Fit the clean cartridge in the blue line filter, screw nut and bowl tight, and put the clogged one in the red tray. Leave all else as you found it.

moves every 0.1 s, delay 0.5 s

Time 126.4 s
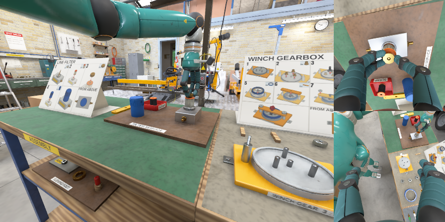C517 R564434251450578538560499580126t500425646i512574647m488574647e605452191 L523523376500600500437500423017t500518644i512484646m488484645e460471337 E546517

L500500500500446500500
L500500500499445500500i500499500
L500500500499445500500m500499500
L500500500500445501500i500499500
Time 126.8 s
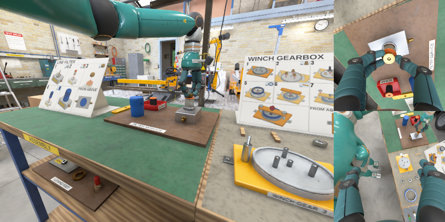C517 R564434251450578538560499580126t500425646i512574647m488574647e605452191 L523522376500600500425500434022t500521645i512482646m488482645e459471337 E546517

L500500500500445501500t500501500i500499500m500498500
L500500500500444500500m500498500
L500500500500444500500i500499501m500498501e500505499
L500500500500445500500i500499501
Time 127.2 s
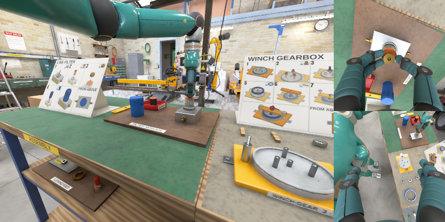C517 R564434251450578538560499580126t500425646i512574647m488574647e605452191 L523522376500600500481500402024t500522645i512480646m488481645e459471337 E546517

L500501500499445500500t500501501
L500500500499445500500i500499500
L500499500500445500500t500501500
L500499500500445500500
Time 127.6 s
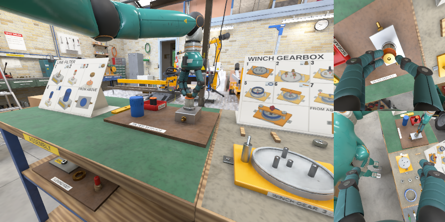C517 R564434251450578538560499580126t500425646i512574647m488574647e605452191 L523522376500600500566500425026t500522645i512479646m488479645e460471337 E546517

L499500500500444500500
L500501500500451500500t500494500i500506500m500505500
L500500500500471500500t500496500i500502500m500502500
L500500500t500493498i500506499m500505499
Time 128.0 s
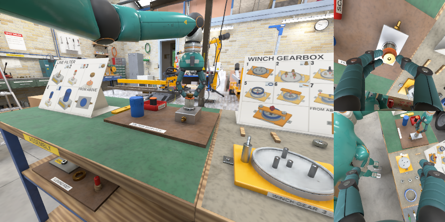C517 R564434251450578538560499580126t500425646i512574647m488574647e605452191 L523523376500600500599500487028t500523645i512478647m488478646e460473337 E546517

Lt500486494i500510496m500510496
Lt500479490i500516494m500516494
Lt500479491
Lt500479491i500515495m500513496
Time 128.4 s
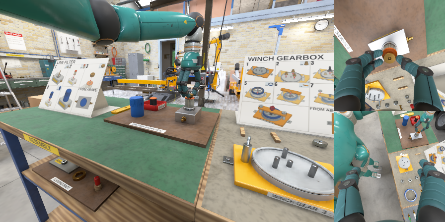C517 R564434251450578538560499580126t500425646i512574647m488574647e605452191 L523522376500600500573500568027t500523645i512478647m488478646e460473337 E546517

L499499500500507500500t500474487i500520492m500516494
L499499500500527500500t500471484i500522490m500519492
L499499500500546500500t500471484i500523489
L499499500501555500500t500470484m500520491
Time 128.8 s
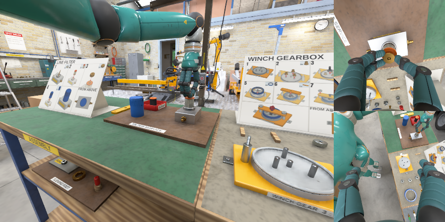C517 R564434252450578538560499580126t500425646i512574647m488574647e605452191 L523523376500600500567500574018t500519644i512483645m488485645e460473337 E546517

L499500500501556500500
L499500501500556500500
L499499501500556500500
L499500501501556499500
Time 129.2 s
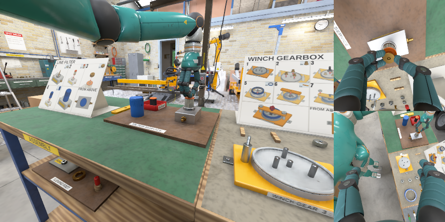C517 R564434251450578538560499580126t500425646i512574647m488574647e605452191 L523523376500600500573500568016t500518644i512484646m488486645e460473337 E546517

L499500501501556499500
L500501502500557500500
L500502502500557500500
L501504501500556500500
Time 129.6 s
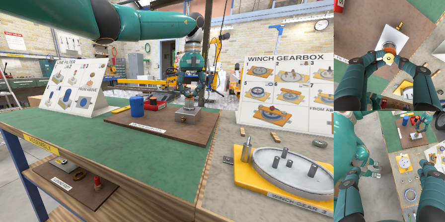C517 R564434251450578538560499580126t500425646i512574647m488574647e605452191 L523523376500600500599500487016t500517644i512484645m488486645e460473337 E546517

L501504501500552500500
L501504501500540500500
L501504501500529499500
L501504500500524500500
